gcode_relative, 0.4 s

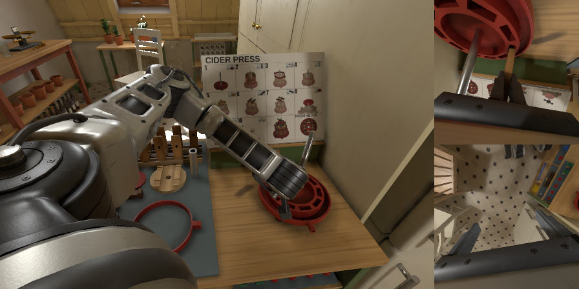R 369 -283 423, 0 0 -100, 0 100 0, 110. L 491 306 117, 59 50 -63, -64 77 0, 11. Base. Head 52 37. Camera 94 68 533, 50 63 -60, 78 -62 0

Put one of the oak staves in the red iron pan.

T2 G91 G1 X0.0 Y-0.1 Z-9.9 A0.0 B0.0 C0.0 S0.0
